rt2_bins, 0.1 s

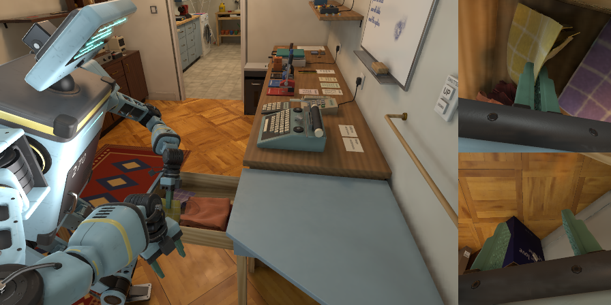R 386 -269 810, 17 -4 -98, 69 72 9, 66. L 307 104 671, -14 -54 -83, 20 80 -56, 4. Base. Camera 546 -725 1459, 3 84 -55, 100 -5 -4

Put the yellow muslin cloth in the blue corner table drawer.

0 128 128 128 128 128 128 103 129 131 124 126 127 128 255 128 128 128
